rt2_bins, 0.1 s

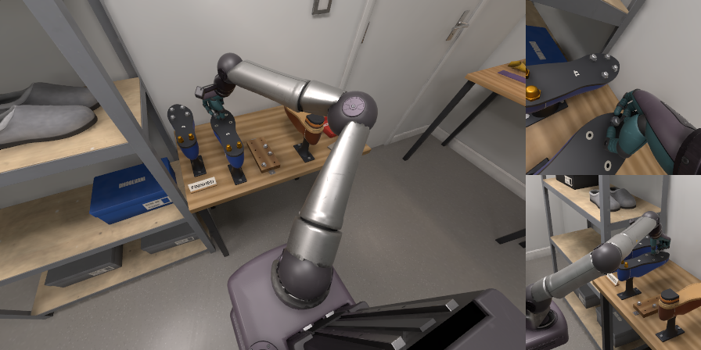R 659 32 168, -2 -2 -100, 91 42 -2, 13, tips 17 27 106, 17 67 108, 6 44 73, -10 41 64, -22 40 57. Base. Camera 10 122 626, 56 -25 -79, -40 -91 0

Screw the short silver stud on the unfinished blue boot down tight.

0 128 128 128 129 129 145 233 128 131 128 128 125 128 128 128 128 128 128 128 128 128 128 128 128 128
